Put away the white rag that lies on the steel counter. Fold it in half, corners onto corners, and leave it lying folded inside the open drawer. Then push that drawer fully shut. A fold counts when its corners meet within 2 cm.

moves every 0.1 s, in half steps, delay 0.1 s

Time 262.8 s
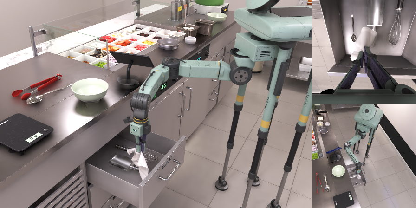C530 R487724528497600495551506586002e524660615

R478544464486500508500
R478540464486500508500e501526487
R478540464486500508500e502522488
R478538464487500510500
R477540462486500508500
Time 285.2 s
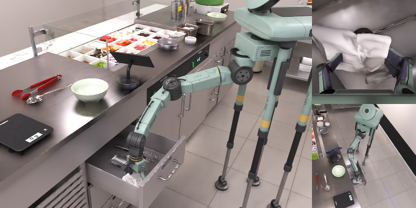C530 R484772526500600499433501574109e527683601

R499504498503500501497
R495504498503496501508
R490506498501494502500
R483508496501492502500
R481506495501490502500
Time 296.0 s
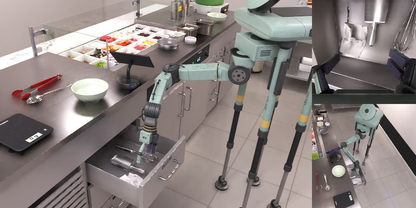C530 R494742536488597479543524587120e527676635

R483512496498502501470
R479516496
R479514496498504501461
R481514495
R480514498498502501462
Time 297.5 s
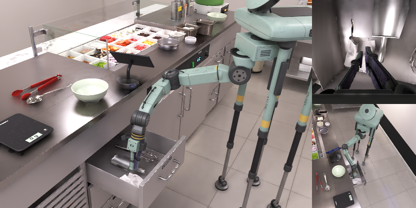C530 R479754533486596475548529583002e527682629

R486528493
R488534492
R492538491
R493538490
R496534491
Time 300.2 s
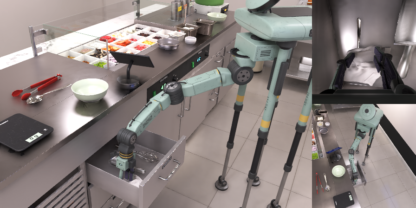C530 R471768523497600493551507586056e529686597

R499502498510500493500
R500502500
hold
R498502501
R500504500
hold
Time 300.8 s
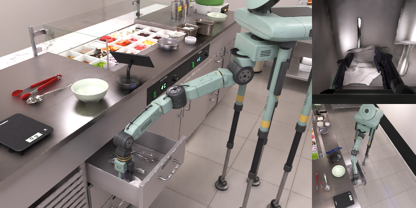C530 R471768522500600499551500586057e532685585

hold
hold
R500486500
R500468500
R502454499
R509448496500496500506
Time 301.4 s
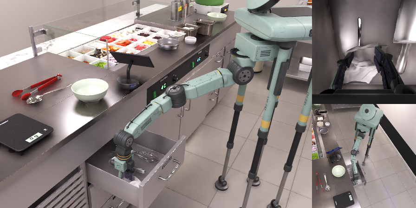C530 R471765522500600500551500586057e531684587

R519452494502480499500
R525460491502460499511
R536468489500446500500e489482524
R542470486500442500510e490482522
R544470485500444500500e491480519
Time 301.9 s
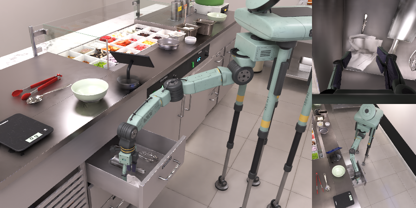C530 R476754520500600500528500596069e528679593

R538474488502448499506
R529480492501458497500
R519488494499472498500
R509494496500486500500
R506496498
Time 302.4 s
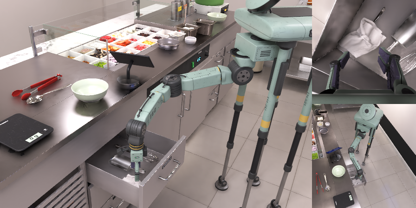C530 R485748517500600500486500599078e526675597

hold
hold
hold
R502506504497514499494
R505512507497530499484
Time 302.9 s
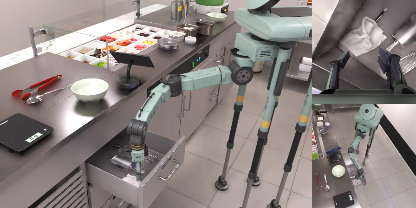C530 R486747517500600501485499599078e526675597

R507516512498544501500
R507520512498552501480
R506520515496554502500e499510527
R508520514496554502487
R508520514496554502500
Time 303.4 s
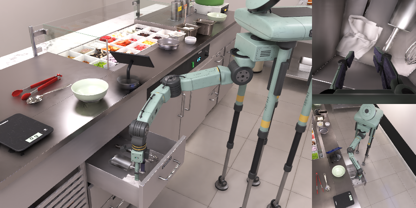C530 R488751520499600498524502597053e526679602

R509520511496554502485
R508520514496554502500
R507520512496552500486e502512519
R507520510496552500500
R504520509498546501493
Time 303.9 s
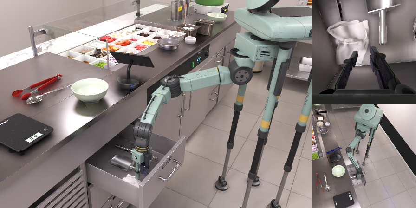C530 R490757523496600496567506574032e526683609

R503528507498528501500
R502536506
R503536503
R503532501
R500520500
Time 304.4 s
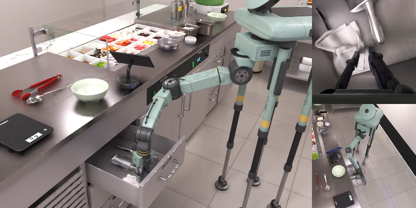C530 R491765525495600495582507557025e528688610

hold
hold
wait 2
R500502500
hold
R500504500
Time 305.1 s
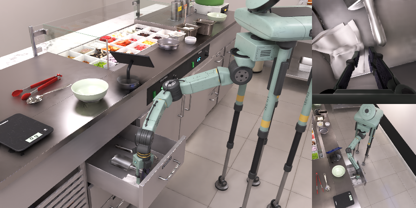C530 R491767525495600495582507557025e528689610

hold
R500504500
R497502497500500500489
R493502494
R491500493500500500476
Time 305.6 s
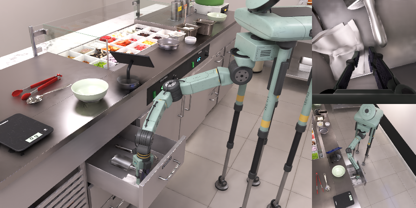C530 R490768525495600495582507557024e528690610

R491502493
R492502492
R495502498
R498502501
R500504500
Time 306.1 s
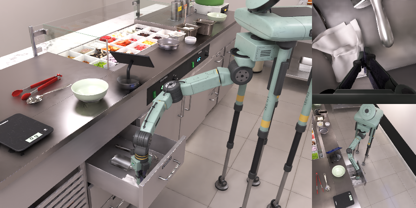C530 R488768523495600495582507557000e528690607

hold
R500502500
hold
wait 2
R497496499503500497500
R497492497507500495517
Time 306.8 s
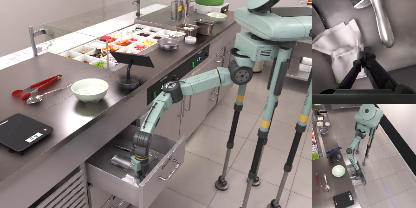C530 R488769523495600495582507557000e529690607

R494492496508500492500
R493496494506502493500
R494500496
hold
hold
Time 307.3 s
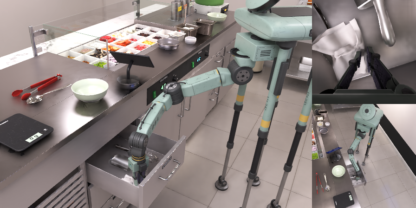C530 R487768523500600500582500557017e529688600

hold
R500502500
R500504500
R500504500
R500506500
hold
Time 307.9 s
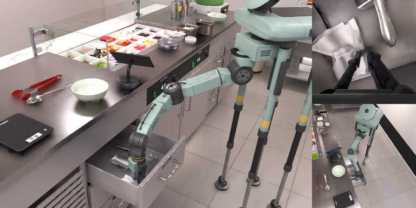C530 R487768523500600500582500557017e529689600

hold
hold
R500506500
R503506501501500497483
R509508505
R509508507
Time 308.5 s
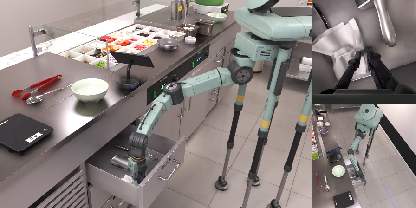C530 R487768523500600500582500557017e529689600

hold
hold
R503504501500500500500
hold
hold
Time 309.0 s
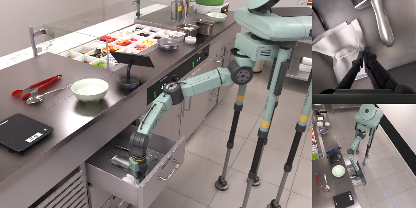C530 R488769523500600500582500557002e529689602

hold
R501492502494498507500
R503486503489496516500
R503482503486494519500
R503486503487492516500
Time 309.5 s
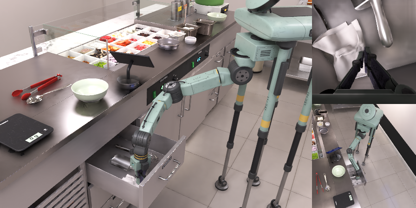C530 R488767524494600496581507558002e528689607

R504492505487488515500
R506496504485486515500
R506498504485484515500
R506502504485484515500
R504504505486484517500
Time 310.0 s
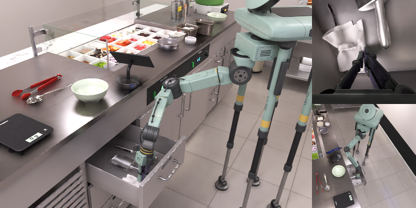C530 R490765525481597482572526564002e529691620

R504506505486486517500e511510545
R503510503485492515500
R503512503484496513500
R503510501491498508500
R501508502
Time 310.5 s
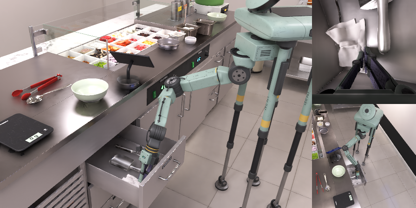C530 R491767526470589467561545566002e532696632

hold
hold
hold
R500488500
R500476500498500501500
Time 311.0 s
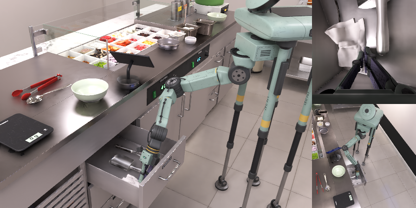C530 R491768526469589466560546566002e533696633

R500470500
R503476501498498501500
R504484505499488503500
R505492507497478503500
R505498507496474502500
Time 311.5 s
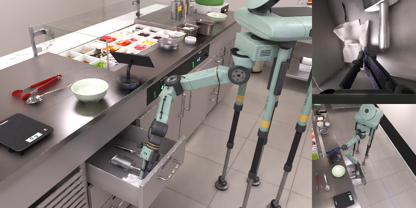C530 R491762526469588464557548567002e533694635

R505502507496476502500
R505502507
R504500505498496501500
hold
hold
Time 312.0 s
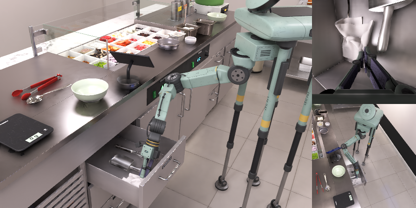C530 R493762528474586457545550574002e534693640

R500500500
hold
R500500500500498500500
R495504493502488499500
R490508487504480498500
R491514489504484498500
R493518494504492498500e493494483
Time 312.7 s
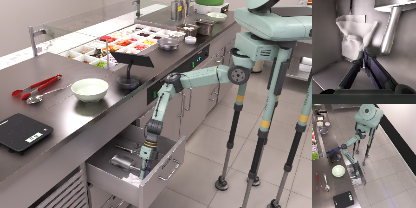C530 R491763526479587456539549578002e533692638

R497520499
R500516500503498501500
R500512500
R500508500
R500504500
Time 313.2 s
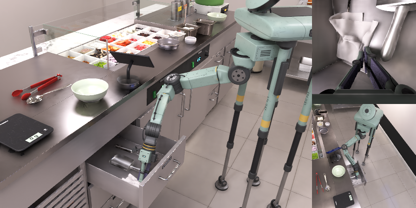C530 R491767526480588458536547580002e532692635

hold
hold
R500498500499500498510
R500496500499500498514
R500496500
R500494500
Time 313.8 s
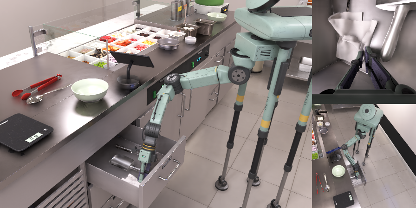C530 R491767526481588457537547580009e532692635

R502482506
R505470511
R504462514
R500460515502502499509
R488462518506514493500
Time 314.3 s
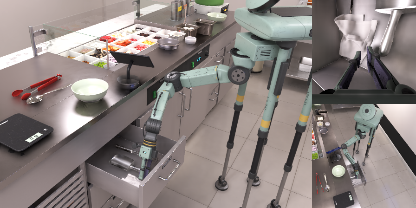C530 R492761528480588457537547580016e532689638

R476466519509528485521
R466470521510536483500e485468480
R463472520511538480515
R468476516510532483500
R481486511506522489500
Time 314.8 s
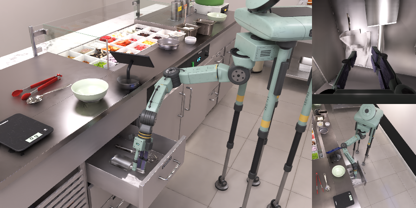C530 R485752533483593469561535571043e529682635

R488492507505512496500
R493496503
R498498501500500500500
hold
R500500500
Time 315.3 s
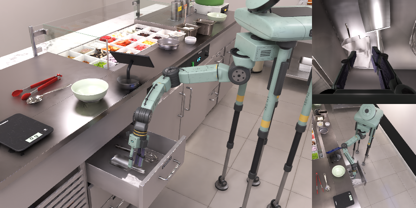C530 R482750535485595474570529565043e528680633

hold
R497502499502500499500
R488510497508502494500
R474518491515504489500
R465524489522506486500
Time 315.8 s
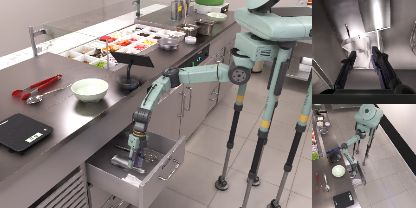C530 R481751534486596476571527566043e527680630

R460528487528508484500
R461528486528508484500
R467528488524506485500
R479530496516504491500
R491532500507502497500
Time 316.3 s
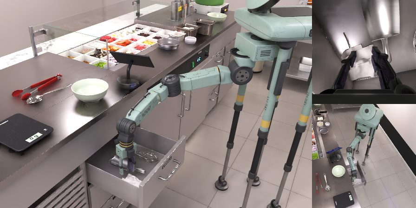C530 R471758531500600498577501564043e526680602

R496534502
R499530503
R499528503500500500500
R500524500
hold
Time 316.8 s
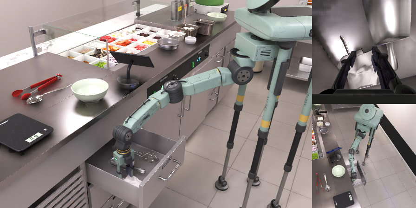C530 R470766532502600502577497564043e528684595

R500506500
hold
R500500500
hold
R500502500
R500506500
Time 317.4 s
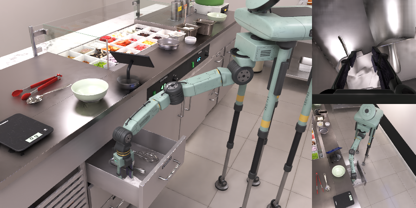C530 R470768531502600502577497564043e529685594

R500508500
R500508500
R500510500
hold
hold
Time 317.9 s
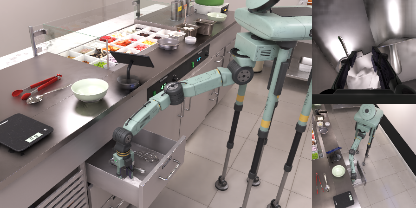C530 R470768531502600501577498564042e529685594

R501508502
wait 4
R500508500502500499494
R499508498
R497508497502500499490
R497508497
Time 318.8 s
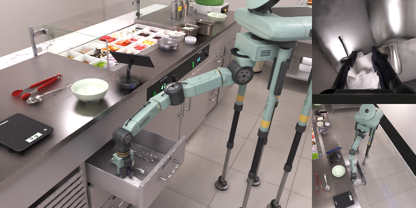C530 R469769531502600502577497564042e529685593

R496508495499500498490
R494508496
R497508497502500499490
R499508498502500499491
hold
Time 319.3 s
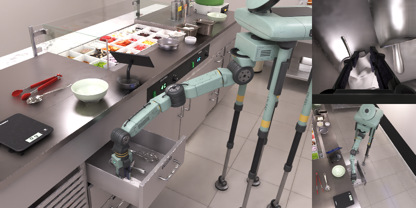C530 R468768530503600502577496564030e531685589

hold
hold
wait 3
R500510500502500499496
R499510498
R499508498
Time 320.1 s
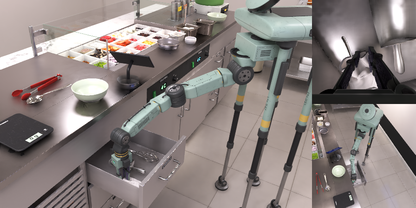C530 R468769530503600502577496564023e531685587

R499508498
hold
hold
hold
hold
R500496500
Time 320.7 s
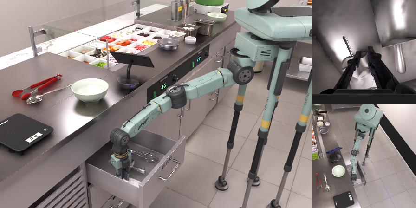C530 R467769529503600503577496564019e532685585

R501488502
R501476502
R501466502
R505458496500498500500
R510456493500492500514
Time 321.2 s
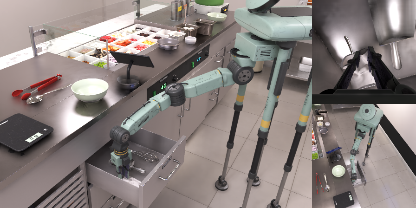C530 R468764530503600503577496564020e530683588

R519462488497474499500
R525470483497452499527
R532476478498440501500e492484517
R537478475498436501527e493486514
R539480474497438499500e497490512
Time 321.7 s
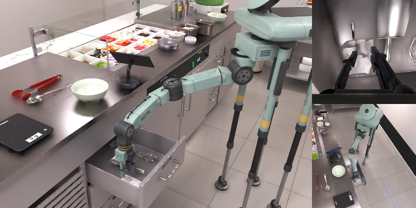C530 R473755526502600502554497584042e527679594

R540480472497436499522e497492508
R537480475498438501500e496490506
R536482478498442501511e496488506
R527486482497454499500
R517492488497470499500
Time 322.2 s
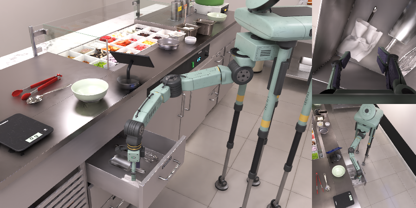C530 R483749519500600501499499600076e526676597

R508496494499484498500
R505498496
R503498497500500500500
hold
hold
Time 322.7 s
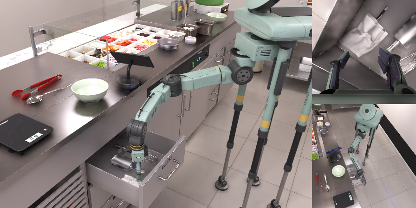C530 R486748517501600500484500599079e526675597

hold
R501482502
R504460505
R509434505
R515418509500504500487e492458521
